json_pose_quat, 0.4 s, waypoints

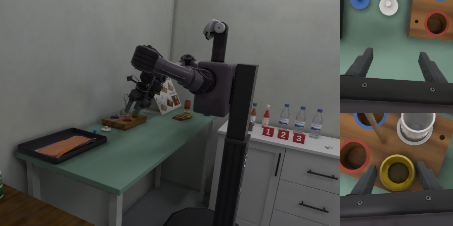R 545 -2 72, 49 23 -84, 42 -91 0, 68. L 448 203 152, 43 0 -90, 1 -100 0, 78. Base. Camera -277 1342 489, 39 -89 -25, -91 -42 8
{"right": {"position": [0.545, -0.002, 0.072], "rotation": [0.062, -0.937, -0.207, -0.275], "gripper": 0.068}, "left": {"position": [0.448, 0.203, 0.152], "rotation": [0.001, 0.976, 0.004, 0.218], "gripper": 0.078}, "base": [0.000, 0.000, 0.000]}

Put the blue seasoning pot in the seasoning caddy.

{"right": {"position": [0.524, -0.016, 0.115], "rotation": [0.060, -0.938, -0.201, -0.276], "gripper": 0.071}, "left": {"position": [0.447, 0.203, 0.152], "rotation": [0.001, 0.976, 0.003, 0.219]}}
